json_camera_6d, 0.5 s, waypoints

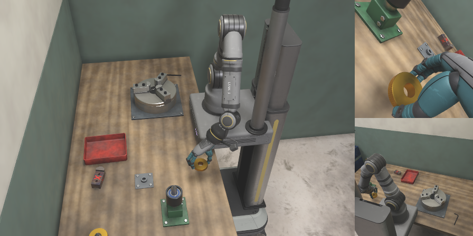R 87 172 1322, 1 74 67, -96 19 -20, 48, tips 13 9 104, 20 70 105, 5 70 105. Base. Camera 1085, 0 -74 -67
{"arm": {"position": [0.087, 0.172, 1.322], "rotation": [0.276, 0.646, -0.711, -0.961, 0.191, -0.200], "gripper": 0.048, "thumb": [0.013, 0.009, 0.104], "index": [0.020, 0.070, 0.105], "middle": [0.005, 0.070, 0.105]}, "base": [0.000, 0.000, 0.000]}

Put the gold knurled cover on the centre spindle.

{"arm": {"position": [-0.003, 0.184, 1.126], "rotation": [0.710, 0.470, -0.524, -0.704, 0.476, -0.526], "gripper": 0.034, "thumb": [0.014, 0.031, 0.101], "index": [0.019, 0.060, 0.105], "middle": [0.005, 0.056, 0.102]}, "base": [0.000, 0.000, -0.001]}
